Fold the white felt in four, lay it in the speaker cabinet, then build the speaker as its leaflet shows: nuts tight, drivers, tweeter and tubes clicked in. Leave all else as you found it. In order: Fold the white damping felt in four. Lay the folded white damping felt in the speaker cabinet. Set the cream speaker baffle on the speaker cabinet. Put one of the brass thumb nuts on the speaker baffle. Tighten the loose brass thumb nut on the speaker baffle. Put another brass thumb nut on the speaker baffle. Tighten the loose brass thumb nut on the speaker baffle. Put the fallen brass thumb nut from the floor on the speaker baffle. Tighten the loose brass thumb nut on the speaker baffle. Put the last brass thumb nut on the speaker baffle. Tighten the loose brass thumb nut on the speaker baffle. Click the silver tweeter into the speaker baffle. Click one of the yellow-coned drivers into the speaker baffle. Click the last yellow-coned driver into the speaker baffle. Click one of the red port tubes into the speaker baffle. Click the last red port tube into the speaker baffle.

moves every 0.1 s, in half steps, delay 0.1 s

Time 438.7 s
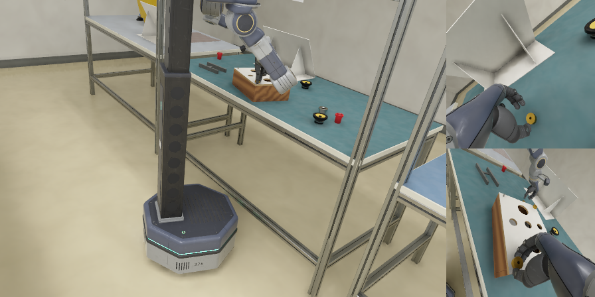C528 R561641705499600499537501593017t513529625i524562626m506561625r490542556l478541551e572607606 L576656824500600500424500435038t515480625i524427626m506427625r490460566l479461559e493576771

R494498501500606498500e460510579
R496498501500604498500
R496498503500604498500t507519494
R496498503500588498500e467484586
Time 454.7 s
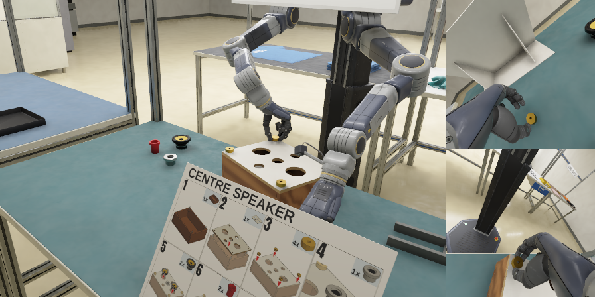C524 R545625560500600500596500529019t514529624i524564625m506563625r490540563l479539557e514565624 L551640441500600500562500579038t515480625i524427626m506427625r490460566l479461559e623560509

R502498504500504500500t502512497l500500498
R500500504500536500500r500500497l500500498
R500500504500576500500t502513497m499494498l500501498e458530568
R500498504500598500500t502514496i499494498m499493497r500501497l500501498
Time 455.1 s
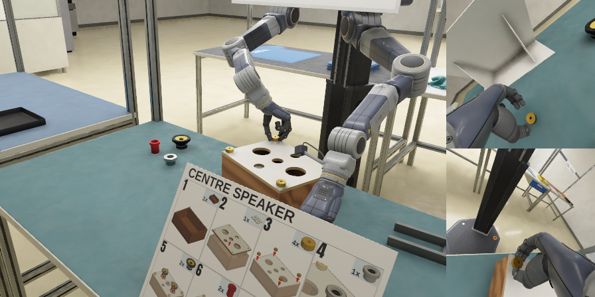C524 R545626560499600500598501519019t514529624i524564625m506562625r490540560l479539554e512567627 L551640441500600500562500579038t515480625i524427626m506427625r490460566l479461559e623560509

R500500504500604500500t502516495i499493498l500501498e462536592
R502500504498604500500m500492497
R504500504498600500500r500501499l500501499e490538576
R504500502500596500500l500501499e508542558
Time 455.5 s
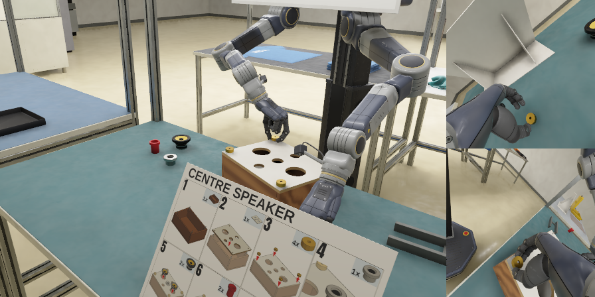C524 R545626560499600501584501446018t514530624i524564625m506562625r490541557l479541552e503574646 L551640441500600500562500579038t515480625i524427626m506427625r490460566l479461559e623560509

R504500502500592500500
R504500502498592500500m500493497r499501499
R504498502498592500500
R504498500500594500500
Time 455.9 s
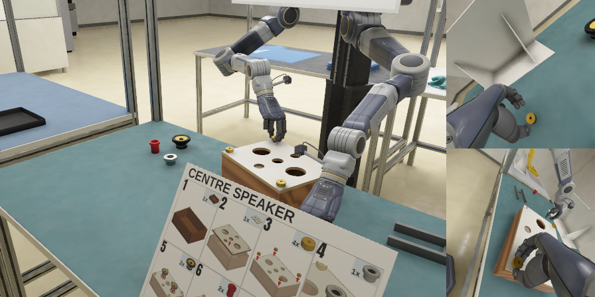C524 R545626560500600501529501404018t514529624i524563625m506562625r490542557l478542551e506583656 L551640441500600500562500579038t515480625i524427626m506427625r490460566l479461559e623560509

R506498500500600502500
R504498500500604502500e556532446
R504498500500604502500
R504498500500604502500
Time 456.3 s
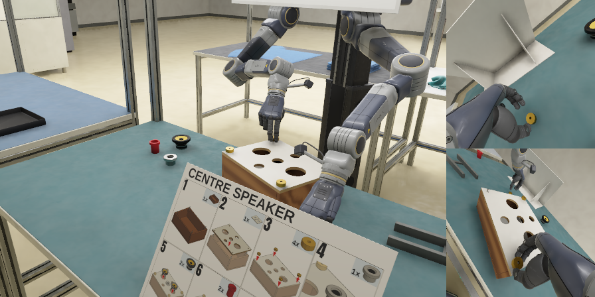C524 R545626561501600500457501410019t513529624i524563625m506562625r490542556l478542551e517592651 L551640441500600500562500579038t515480625i524427626m506427625r490460566l479461559e623560509

R502498498500604504500e558494414
R502498498500592504500t505517495r500501499
R504498500500554502500
hold
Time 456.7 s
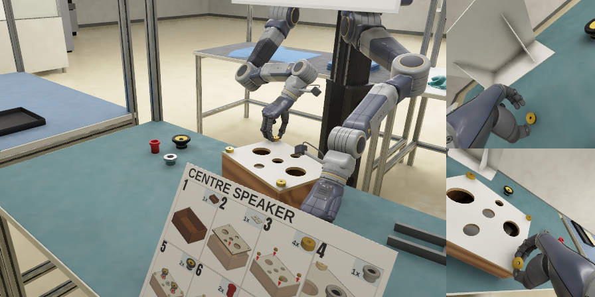C524 R545626561500600500407500463019t512529624i524562624m506562625r490542556l478542551e529592635 L551640441500600500562500579038t515480625i524427626m506427625r490460566l479461559e623560509

hold
hold
R502498498t504511497i499497499m500495498
R502498498500490502500t501503500i500499500m500499500
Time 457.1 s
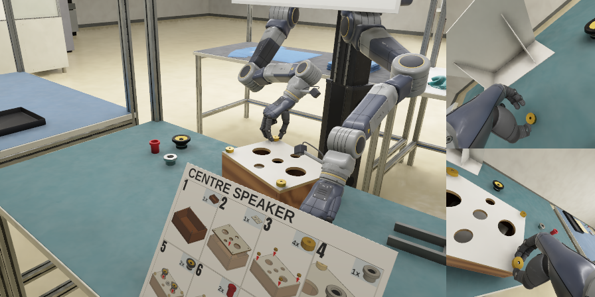C524 R545626561501600500405500470019t513529624i524563625m506562625r490543556l478542551e530592634 L551640441500600500562500579038t515480625i524427626m506427625r490460566l479461559e623560509

R502498498500454502500t500499500i500501500m500501500
R502498498502416500500t500498500i500502500m500503500e450502558
R500500502502400500500t500498500
R500500504500396500500e442494574
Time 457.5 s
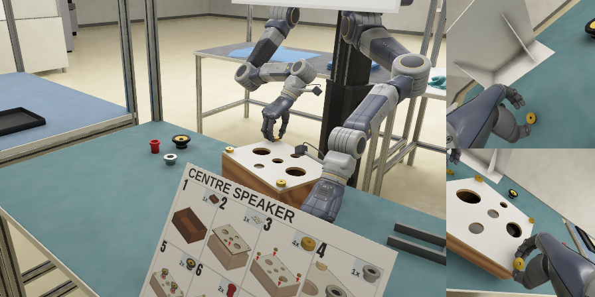C524 R545625560500600500419500441023t513526624i524564625m506564625r490543556l478542551e525593640 L551640441500600500562500579038t515480625i524427626m506427625r490460566l479461559e623560509

R502500504500396500500
R500498504500396500500
R500498502498400500500t500501499e444458534
R500500502500404500500t501501500i500501500m500502500r500499504l500499503
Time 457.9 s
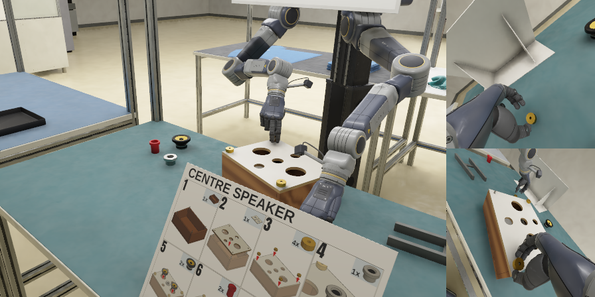C524 R546626560500600501484501401025t513525624i523565625m506565625r490543556l478542551e513590654 L551640441500600500562500579038t515480625i524427626m506427625r490460566l479461559e623560509

R498500504500406500500
R498498502500408498500r500499503
R500498502500410498500t501501500r500500502l500500502
R502498500500408498500t501500500i500501500r500500502l500500502
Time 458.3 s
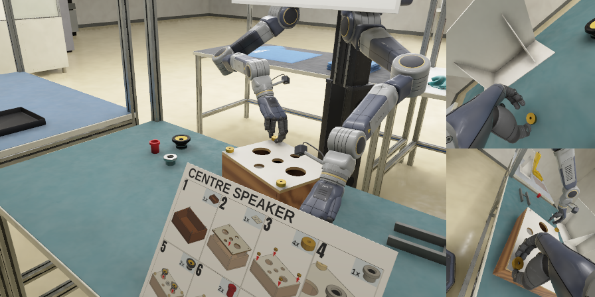C524 R545626560499600500552501415026t514526624i523566625m506567625r490542559l478541554e504579654 L551640441500600500562500579038t515480625i524427626m506427625r490460566l479461559e623560509

R502498500500404498500l500500503
R502498502500400500500r500500502
R502498502500396500500r500500502
R502498502500396500500r500500502l501500501e544450396
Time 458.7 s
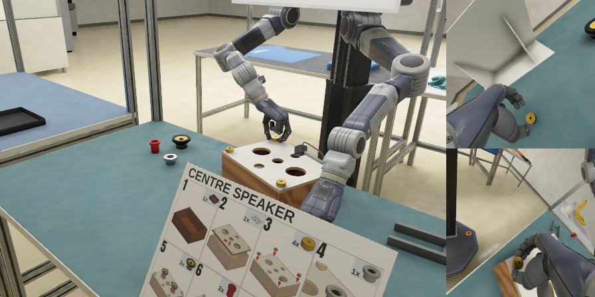C524 R545626560499600500595501470026t515526624i523567625m506567625r490542561l478541556e506573640 L551640441500600500562500579038t515480625i524427626m506427625r490460566l479461559e623560509

R502496502500412498500r500500502l501500501
R500496502500452500500r500500502
R500498504l500499501
Rr500499501
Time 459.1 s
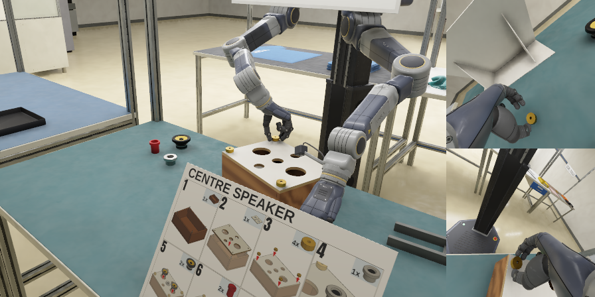C524 R546625560500600500596500529026t515526624i523567625m506567625r490542564l478540558e514565624 L551640441500600500562500579038t515480625i524427626m506427625r490460566l479461559e623560509

Rr500499501
Rl501500501
Rt500502500m500498500r500499501l501499501
Rt500505500i500497500m500496500
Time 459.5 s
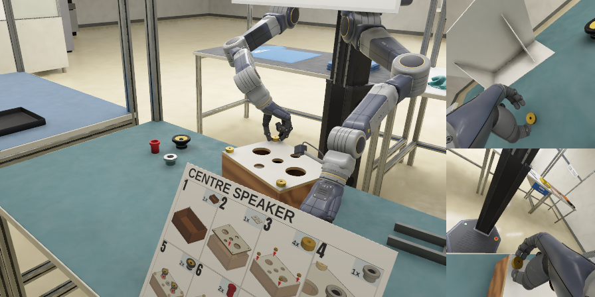C524 R545625560500600500596500529026t515526624i523567625m506567625r490541565l478540559e514565624 L551640441500600500562500579038t515480625i524427626m506427625r490460566l479461559e623560509

Rm500496500
Rt500499500i500497501m500496500
Rt500499500i500502500m500495500
Rt501505499i500499500m500499500
Rt501513497i499496499m500496498r500501498l500501498
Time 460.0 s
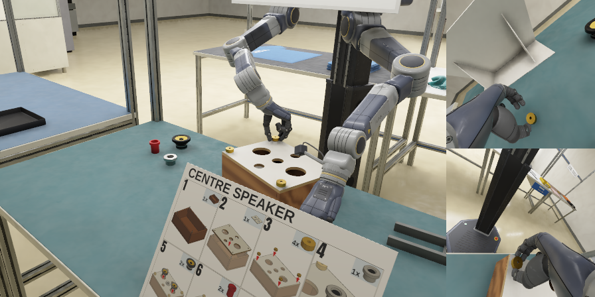C524 R545625560500600500596500529023t514527625i524566625m506563626r490540566l479539560e514565624 L551640441500600500562500579038t515480625i524427626m506427625r490460566l479461559e623560509

Rt502515496i499494498m500495497r500500497l501500497
Rt501510498i500496499m500495498
Rt502511498i500496499m500495498r500500497l501501497
R502498504500498500500t502511497r500500497l501500497
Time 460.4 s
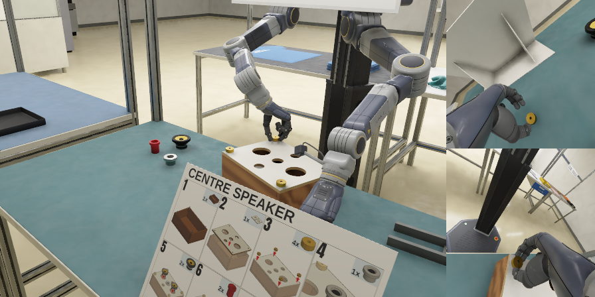C524 R545625560500600500596500529020t514529624i524565625m506563625r490540563l479539557e514565623 L551640441500600500562500579038t515480625i524427626m506427625r490460566l479461559e623560509

hold
R502500504500504500500t502512497i499495499m499494498r500500497l500500498
R502500504500532500500t502513496i499494498m499493497l500500498
R502500506498568500500t502512497i499495499m500494498r500501497
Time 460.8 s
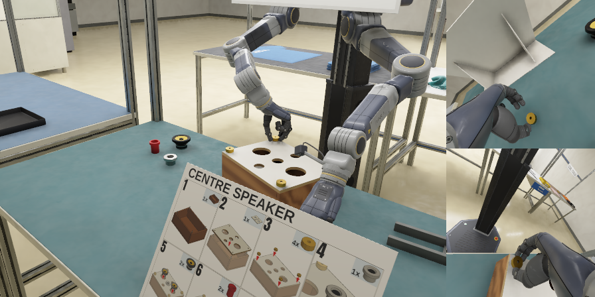C524 R545626560500600501597500526019t514530624i524565625m506562625r490540560l479539554e514565623 L551640441500600500562500579038t515480625i524427626m506427625r490460566l479461559e623560509

R500500506498588500500t502514496i499495498m500495498l500501498e456538586
R502498506500594500500t502516495i499494498
R502500504500594500500t503516495m500493497r500501499e472530580
R504500504498594500500l500501499
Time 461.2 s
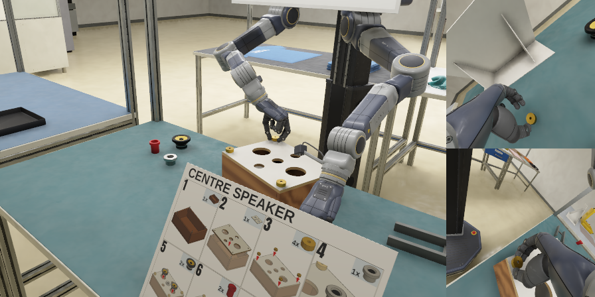C524 R545626560499600501592501462019t513530624i524564625m506563625r490541557l479540552e506573640 L551640441500600500562500579038t515480625i524427626m506427625r490460566l479461559e623560509

R504498504498592500500r499501499
R504498504500586498500
R506498502498562498500
R506498500498528500500r500502499l500501500e500502508
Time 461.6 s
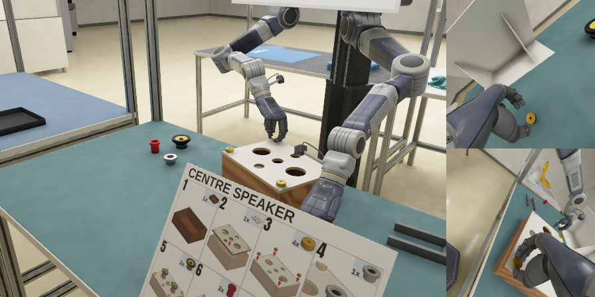C524 R545626560500600501551500414018t513530624i524564625m506562625r490542556l478541551e503578654 L551640441500600500562500579038t515480625i524427626m506427625r490460566l479461559e624560509

hold
hold
R506498502500504500500
R506498502500522500500t506526491i498490497m499490496
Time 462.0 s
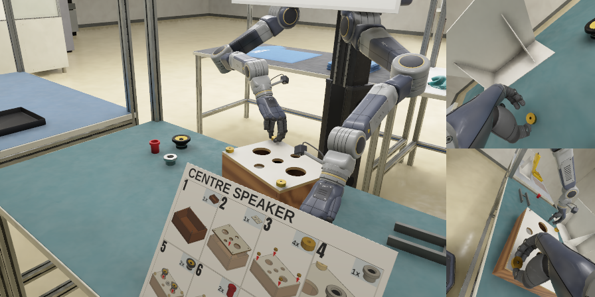C524 R545626560500600500544500410018t513529624i524564625m506562625r490543556l478542551e503578655 L551640441500600500562500579038t515480625i524427626m506427625r490460566l479461559e623560509

R506498502500542500500t507534485i498485495m499486493
R506498502500550500500t507535485
R506498500498552500500t507535484i497484494m500485493
R506498500498552500500t508534485i496483494m500487494
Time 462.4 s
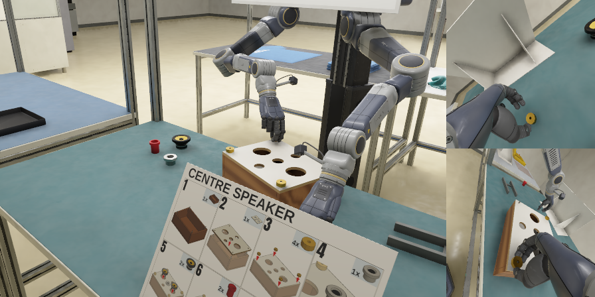C524 R545626561500600500515500401015t512531624i525564625m505560624r490543556l478542551e505582656 L551640441500600500562500579038t515480625i524427626m506427625r490460566l479461559e623560509

R504496500500550500500e524520486
R504496500500532502500t511534485
hold
hold
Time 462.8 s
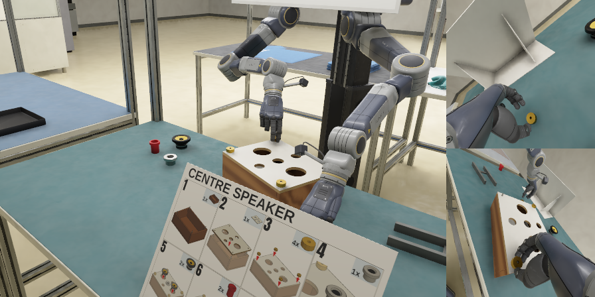C524 R545626561500600500487500401015t511532624i523563625m506559624r490543556l478542551e510587655 L551640441500600500562500579038t515480625i524427626m506427625r490460566l479461559e623560509

hold
R506498498t506518494i499491497m500494497
R508498498500492500500t499500500i500499500m500499500
R510498498500458500500t500499500i500502500m500501500
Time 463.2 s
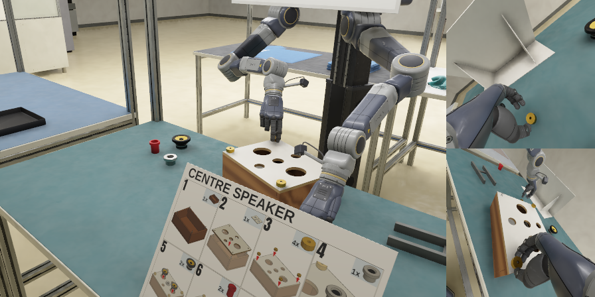C524 R545626560500600500487500401016t511531624i524563625m506560624r490543556l478542551e510587655 L551640441500600500562500579038t515480625i524427626m506427625r490460566l479461559e623560509

R508500500500422500500t500498500i499503500m500503500
R504500502500410500500t500498500i500504500m500504500
R498498504500412500500t501498499i500502500
R498498502500414500500i500499500m500502500
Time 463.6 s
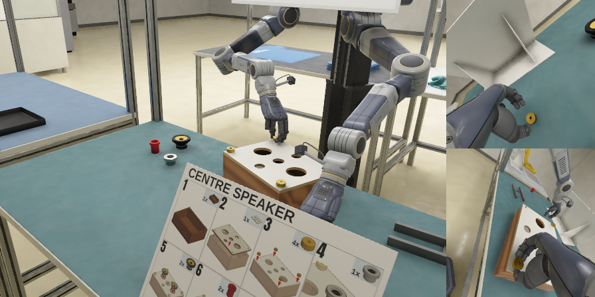C524 R546626560500600501541501409023t511527624i524567625m506563624r490543556l478542551e504580655 L551640441500600500562500579038t515480625i524427626m506427625r490460566l479461559e623560509

R500498502500412500500
R502498502498408498500
R502498502498402498500t500499501r500499501l500499501
R500498502500396500500t501499501m500501500r500499502
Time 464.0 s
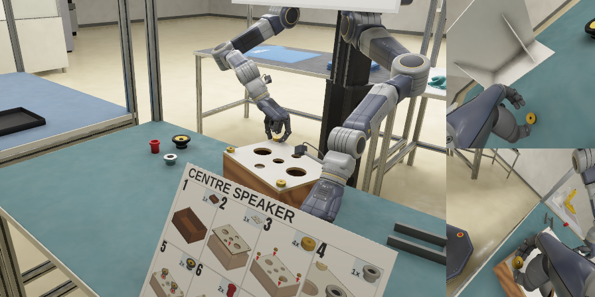C524 R546626560500600500589500454024t511526623i523566625m506565624r490543556l478542551e503574646 L551640441500600500562500579038t515480625i524427626m506427625r490460566l479461559e623560509

R500498502500394500500e544456396
R502498502500402498500l500500501
R502498502500438500500
hold
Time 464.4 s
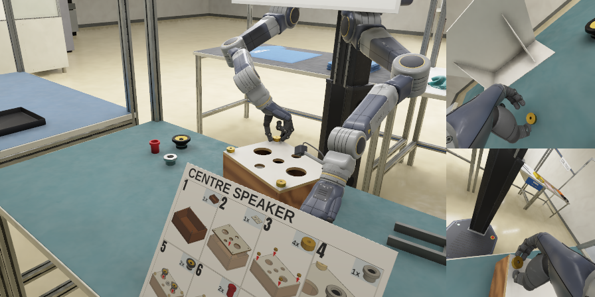C524 R546626560500600500597499525026t512525624i523566625m506566624r490542558l478541552e512566626 L551640441500600500562500579038t515480625i524427626m506427625r490460566l479461559e623560509

hold
R498498506500500500500l501500500
hold
hold
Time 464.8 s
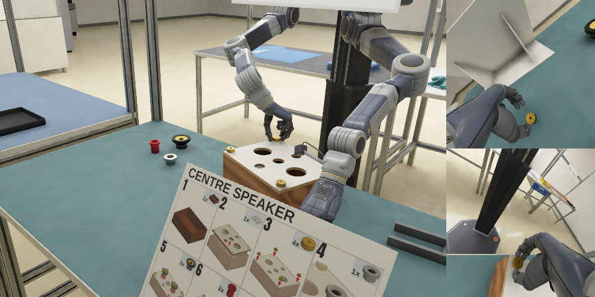C524 R546625560500600500596500529026t512525624i523566625m506566624r490542558l478541552e514565623 L551640441500600500562500579038t515480625i524427626m506427625r490460566l479461559e623560509

Rt503504500i500501500m501498501r500498508l501498507
Rt503505500m501497501
Rt503505500
Rt501504500i500501500m500498500
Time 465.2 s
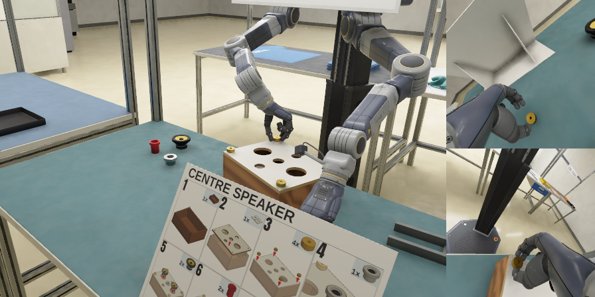C524 R546625560500600500596500529022t514529624i524567625m507564625r490540565l479539558e514565623 L551640441500600500562500579038t515480625i524427626m506427625r490460566l479461559e623560509

Rt501500500
Rt501505499i500498500m499496499r500500499
Rt501508498i500496499m499495498r500500497l500500497
Rl501500497
Rt501510497i499496499m500494497r500500497
Rt501511497i499495499m500494498r500500497l501501498
R502500504500498500500l500500498
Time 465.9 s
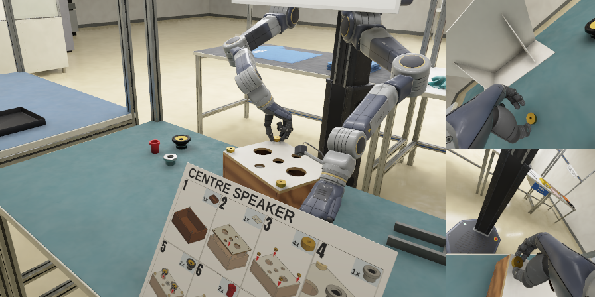C524 R546625560500600500596500529019t515531624i523566625m506563625r490540562l479539556e514565623 L551640441500600500562500579038t515480625i524427626m506427625r490460566l479461559e623560509

Rr500500497l500500498
R500498504498504500500r500500497l500500498
R500498504498518500500i500496499l500501498
R502500504500528500500r500501497l500501498
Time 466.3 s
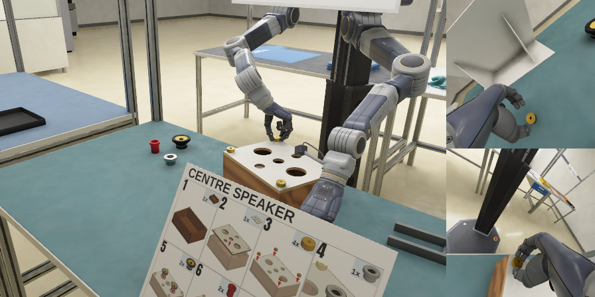C524 R546625560500600500596500527018t514531624i523565625m506563625r490540559l479540554e514565623 L551640441500600500562500579038t515480625i524427626m506427625r490460566l479461559e623560509

R502500504500520500500l500501498
Rt503511497
R502498502t504513496i499496499m500493497r500501499l500501499
Rt504515496i499495499m500492497
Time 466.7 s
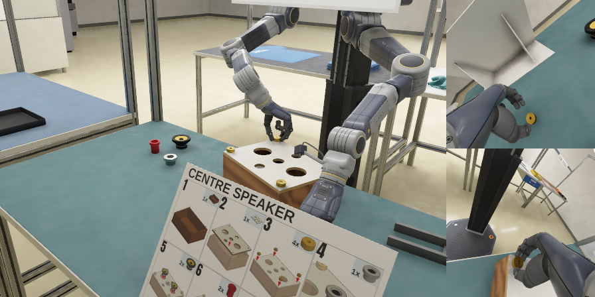C524 R546625560500600500599500516018t513531624i524565625m506563625r490541557l478541551e512567627 L551640441500600500562500579038t515480625i524427626m506427625r490460566l479461559e623560509

R502498502500504500500t504519494i498492498m500490496r499502500e498494496
R502500504500520500500t506530488i498487496m499484493e488502514
R500500504500536500500t506533485i498485495m499483492
R500498504498542500500t508534485i498485495m499482492r500500499
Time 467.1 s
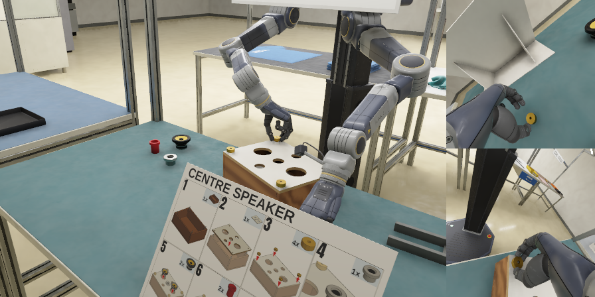C524 R546626560500600500600500506016t511532624i524563625m506562625r490543557l478542551e510567629 L551640441500600500562500579038t515480625i524427626m506427625r490460566l479461559e623560509

R502498502498540500500m499481491
R502498502500526500500t511534485
Rt512534484
hold
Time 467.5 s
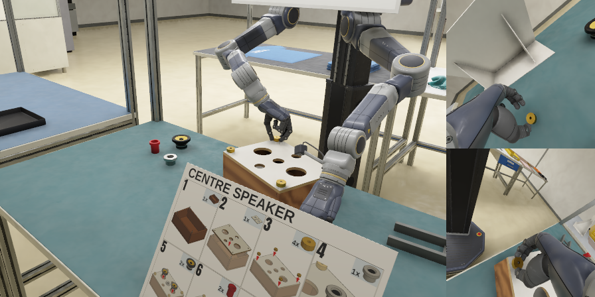C524 R546625560500600500599500483015t509532623i524562624m507563625r490543556l478542551e507571636 L551640441500600500562500579038t515480625i524427626m506427625r490460566l479461559e623560509

hold
R500498502500512500500
R500498502500522500500t514534484e490502518
R502498502498526502500
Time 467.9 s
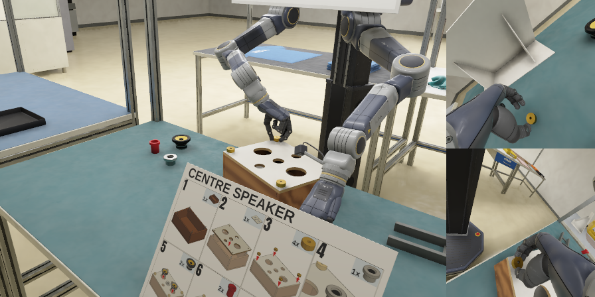C524 R546625560500600500598500478015t510532623i524562625m507563625r490543556l478542551e507571637 L551640441500600500562500579038t515480625i524427626m506427625r490460566l479461559e623560509

R502498502498526502500
R502498502500516500500
Rt515535484i496485495
hold
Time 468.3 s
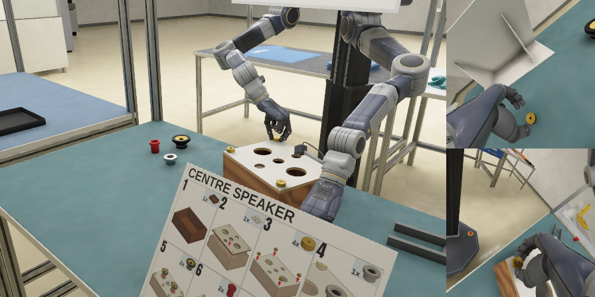C524 R546625560500600500594500465016t510532623i525562625m507563625r490543556l478542551e505572641 L551640441500600500562500579038t515480625i524427626m506427625r490460566l479461559e623560509

hold
Rt508519494i499492497m499490496 L502512504
R502500502t499500500i501500500m500500501 L502528504
Rt500499500i501501500m500502500 L502534504
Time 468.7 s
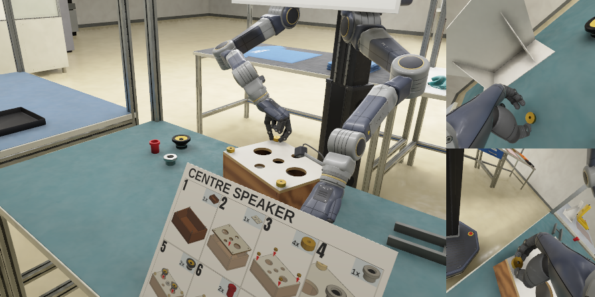C524 R546625560500600500594500465017t510531624i524563625m507563625r490543556l478542551e505572641 L551642441500600500562500579038t515480625i524427626m506427625r490460566l479461559e623560509

R500496502t500498500i500503500m500503500 L502530504
R500480504t501498499i500504499m500504499 L500526502
R500460504t502492500i500509500m500507500r500499502l500499501 L500522502
R500444504t503484500i500516501m500514500r500497503l501497503e488472496 L502512504
